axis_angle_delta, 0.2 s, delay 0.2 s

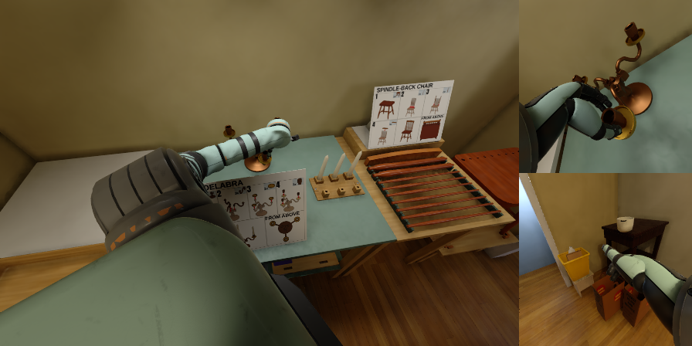R 278 -707 337, 74 6 -67, 8 -100 0, 0, tips 54 81 67, 19 68 88, 4 70 94. L 405 532 201, 2 1 -100, -10 -100 -1, 34, tips 12 -16 105, 20 -62 106, 6 -63 106. Base. Head 54 50. Camera 38 62 787, 37 52 -77, 81 -59 0

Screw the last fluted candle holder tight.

right position: 0.1 0.0 0.0; thumb: 0.0 0.0 0.0; index: 0.0 0.0 0.0; middle: 0.0 0.0 0.0
left position: 0.1 -0.3 -0.1; rotation: 0.02 0.01 1.00 21.6; gripper: 3.4; thumb: 0.0 0.0 0.0; index: 0.0 0.0 0.0
base: 0.0 0.0 0.0
head: -0.1 0.0
